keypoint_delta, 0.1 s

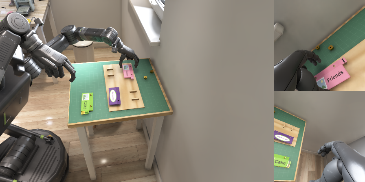R -268 500 575, 0 100 0, 99 0 -17, 74, tips 15 2 124, 23 92 126, 7 91 125, -10 41 66, -21 39 60. L -12 722 954, 1 100 0, -99 1 -15, 75, tips 15 -2 125, 24 -91 125, 6 -92 125, -10 -40 66, -22 -39 60. Base. Camera 1563, 4 70 71, 100 -6 0

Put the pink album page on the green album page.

R500500500496500501505500499t500500500i500500500m500500500r500500500l500500500 L501506501505501501497500500t500500500i500500500m500501500l500500500 B500500500
